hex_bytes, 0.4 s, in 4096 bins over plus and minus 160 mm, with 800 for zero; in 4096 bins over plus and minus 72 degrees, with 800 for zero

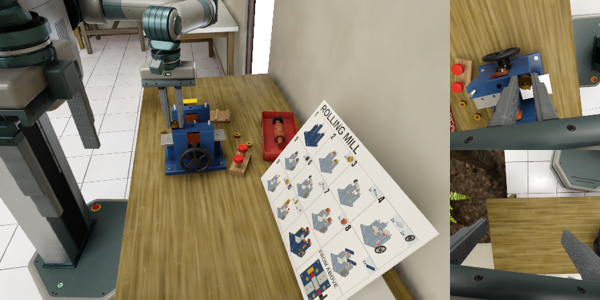R -219 285 316, 0 100 0, 2 0 100, 128. L -139 444 686, 0 100 0, -100 0 -6, 22. Base. Camera 1424, 0 62 79, 100 0 0

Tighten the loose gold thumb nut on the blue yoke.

8008008008008008000007F77FF7FF7FE8002D3B6C800800800
